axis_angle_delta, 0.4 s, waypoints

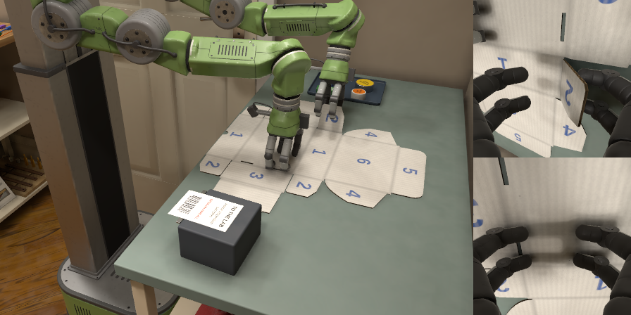R 547 -73 1, 2 1 -100, -1 100 1, 47, tips 18 -31 130, 18 32 130, -18 32 131, -18 -32 131. L 606 111 40, 1 -41 -91, -1 91 -41, 49, tips 18 33 131, 18 -32 131, -18 -32 131, -18 33 131. Base. Camera 775 -932 597, -31 77 -55, 93 38 0

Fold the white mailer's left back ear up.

right position: -0.3 0.0 -1.6; rotation: -0.08 1.00 -0.03 0.6; gripper: 5.3; thumb: 0.1 -0.1 0.2; index: 0.0 0.4 0.5; middle: 0.0 0.3 0.2; ring: 0.0 0.1 0.2
left position: 0.3 -4.0 0.2; rotation: 1.00 0.07 0.01 4.9; gripper: 4.8; thumb: 0.0 -0.1 0.1; index: 0.0 0.0 0.0; middle: 0.0 0.0 0.0; ring: 0.0 -0.1 -0.1
base: 0.0 0.0 0.0
